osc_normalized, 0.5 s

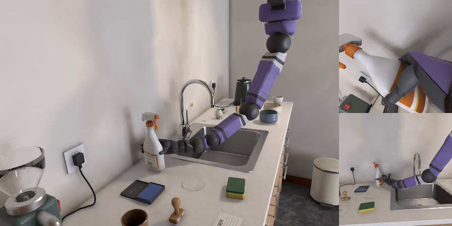R 551 -456 106, 98 -20 7, -20 -98 3, 93, tips 13 -14 121, 20 102 119, 3 95 123, -13 100 120, -28 102 97. Base. Camera 1364 127 562, -83 -48 -28, -48 87 -7

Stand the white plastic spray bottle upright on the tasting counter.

[-0.001, 0.000, -0.103, 0.001, -0.028, 0.002, -0.78, 0.009, 0.002, -0.001, -0.003, 0.008, 0.001, 0.000, 0.000, 0.000, 0.000, 0.000, 0.000, 0.000, 0.000, 0.000, 0.000, 0.000, 0.000]
